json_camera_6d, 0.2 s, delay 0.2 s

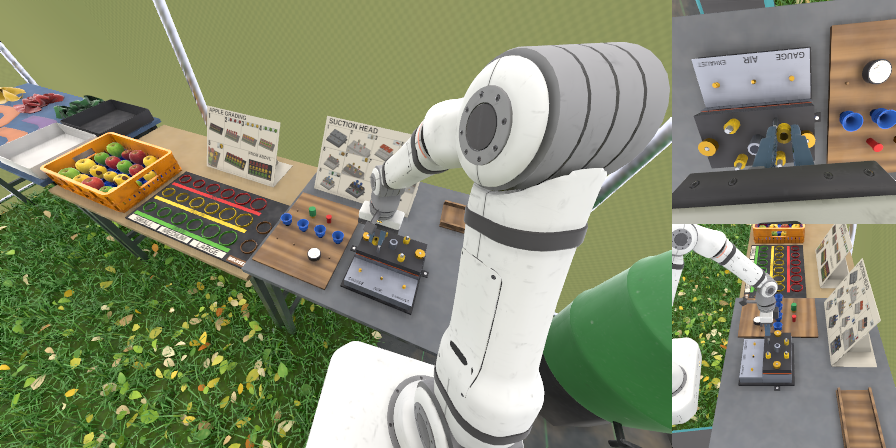R 119 45 731, 0 64 77, -92 -31 26, 17. Base. Camera 737, 0 -64 -76
{"arm": {"position": [0.119, 0.045, 0.731], "rotation": [-0.403, 0.699, -0.591, -0.915, -0.311, 0.256], "gripper": 0.017}, "base": [0.000, 0.000, 0.000]}

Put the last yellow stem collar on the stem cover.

{"arm": {"position": [0.134, 0.052, 0.736], "rotation": [-0.403, 0.700, -0.589, -0.915, -0.308, 0.259], "gripper": 0.000}, "base": [0.000, 0.000, 0.000]}
